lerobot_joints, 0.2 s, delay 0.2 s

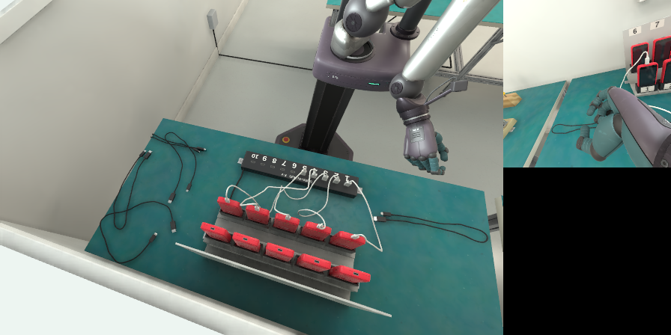R joints -59 39 -20 141 4 -61 79, 385 293 182, 19 79 -58, 98 -22 3, 9, tips 18 30 107, 18 64 108, 7 43 74, -10 41 66, -21 39 59. Torso joints 743. Base. Camera 792 -87 754, -42 -18 -89, -29 96 -6
{"j1.pos": -59.4, "j2.pos": 39.4, "j3.pos": -19.8, "j4.pos": 140.8, "j5.pos": 3.5, "j6.pos": -60.6, "j7.pos": 79.2, "grip.pos": 10, "thumb_x.pos": 17.8, "thumb_y.pos": 29.7, "thumb_z.pos": 106.7, "index_x.pos": 17.9, "index_y.pos": 64.5, "index_z.pos": 107.9, "middle_x.pos": 6.6, "middle_y.pos": 43.3, "middle_z.pos": 73.8, "ring_x.pos": -9.6, "ring_y.pos": 40.6, "ring_z.pos": 65.7, "little_x.pos": -20.9, "little_y.pos": 38.7, "little_z.pos": 59.3, "t1.pos": 743.1, "forward.pos": 0.0, "left.pos": 0.0, "turn_left.pos": 0.0}

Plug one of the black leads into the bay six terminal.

{"j1.pos": -44.8, "j2.pos": 43.8, "j3.pos": -26.0, "j4.pos": 132.9, "j5.pos": -38.3, "j6.pos": -67.9, "j7.pos": 85.0, "grip.pos": 10, "thumb_x.pos": 18.0, "thumb_y.pos": 29.5, "thumb_z.pos": 106.9, "index_x.pos": 17.9, "index_y.pos": 64.3, "index_z.pos": 108.1, "middle_x.pos": 6.5, "middle_y.pos": 43.3, "middle_z.pos": 73.3, "ring_x.pos": -9.6, "ring_y.pos": 40.6, "ring_z.pos": 65.1, "little_x.pos": -20.7, "little_y.pos": 38.8, "little_z.pos": 59.4, "t1.pos": 743.0, "forward.pos": 0.0, "left.pos": -0.2, "turn_left.pos": 0.0}
